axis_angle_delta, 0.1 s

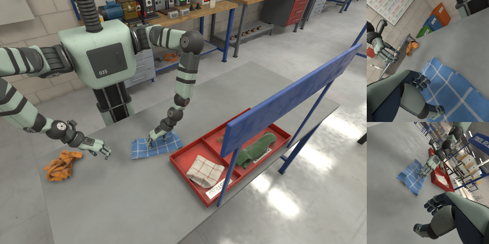R 339 -192 100, 0 -1 -100, 53 85 -1, 40, tips 12 13 104, 17 66 106, 4 65 105, -10 66 102. L 370 59 31, 0 0 -100, 29 96 0, 55, tips 13 -6 104, 18 -73 105, 3 -73 105, -11 -74 102. Base. Camera 922 -155 770, -58 39 -72, 57 82 -1

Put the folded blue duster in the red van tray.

right position: 0.0 0.0 0.0; gripper: 4.0; thumb: 0.0 0.0 0.0; index: 0.0 0.0 0.0; middle: 0.0 0.1 0.0; ring: 0.0 0.0 0.0
left position: 0.0 0.0 -1.0; rotation: 0.01 -1.00 0.06 0.1; gripper: 5.5; thumb: 0.0 0.0 0.0; index: 0.0 0.0 0.0; middle: 0.0 0.0 0.0; ring: 0.0 0.0 0.0
base: 0.0 0.0 0.0
